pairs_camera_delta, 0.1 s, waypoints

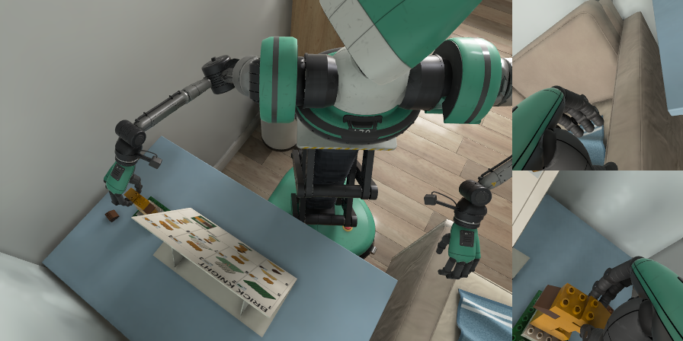R -373 76 1014, 4 47 88, -59 72 -36, 26, tips 16 26 124, 23 67 125, 6 67 125, -10 43 56, -22 41 51. L 520 253 936, 0 60 80, 14 -79 59, 46, tips 15 -17 124, 21 -77 125, 4 -78 125, -12 -78 122, -27 -80 109. Base. Camera 1782, -4 -46 -89

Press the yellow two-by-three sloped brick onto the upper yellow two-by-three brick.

R: position x=+3 y=+7 z=+10 rotation rx=+0.1 ry=+0.1 rz=+0.0 grip=-14 thumb thumb_x=+2 thumb_y=+27 thumb_z=-9 index index_x=-1 index_y=-15 index_z=-4 middle middle_x=+0 middle_y=-13 middle_z=-5 ring ring_x=+0 ring_y=-1 ring_z=+0 little little_x=+1 little_y=-1 little_z=+1 | L: position x=+1 y=-1 z=+1 rotation rx=+0.2 ry=+0.0 rz=-0.1 grip=+1 thumb thumb_x=+0 thumb_y=+0 thumb_z=+0 index index_x=+0 index_y=+0 index_z=+0 middle middle_x=+0 middle_y=-1 middle_z=+0 ring ring_x=+0 ring_y=+0 ring_z=+0 little little_x=+0 little_y=-1 little_z=+0 | base forward=+0 left=+0 turn_left=+0.0
